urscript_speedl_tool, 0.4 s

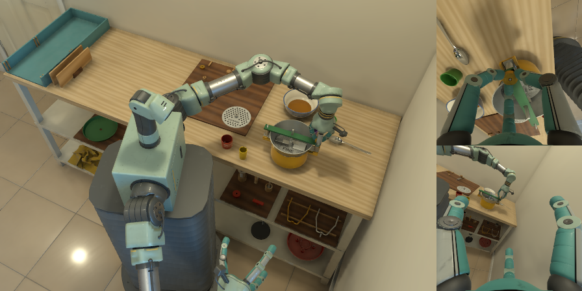R 75 1025 441, 47 10 87, 88 4 -48, 142, tips 0 -82 147, 71 41 147, -71 41 147. L 381 1268 1031, -1 100 0, -30 0 -95, 19, tips 0 19 146, 14 -9 146, -14 -9 146. Base. Camera 1421, -1 78 62, 100 2 0

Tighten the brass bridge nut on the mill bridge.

speedl(in_tool([0.000, 0.000, 0.000, 0.00, 0.00, 0.00]), a=5) # right
rq_move(0) # right
set_thumb([0.000, 0.000, 0.000]) # right
set_index([0.000, 0.000, 0.000]) # right
set_middle([0.000, 0.000, 0.000]) # right
speedl(in_tool([0.001, 0.000, 0.000, 0.00, 0.01, 0.16]), a=5) # left
rq_move(247) # left
set_thumb([0.000, 0.000, 0.000]) # left
set_index([0.000, 0.000, 0.000]) # left
set_middle([0.000, 0.000, 0.000]) # left
set_base([0.000, 0.000, 0.000])
